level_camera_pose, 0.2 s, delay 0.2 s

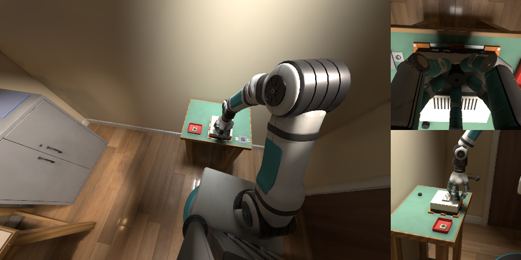R 176 750 432, 0 100 0, -48 0 88, 32, tips 0 -24 147, 23 -8 147, 14 20 146, -14 19 146, -23 -8 147. Camera 834, 0 86 51, 100 0 0
R544688358500600500452500588032t500500500i500500500m500500500r500500500l500500500

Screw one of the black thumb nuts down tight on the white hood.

R544688358500600500402500520032r500499500
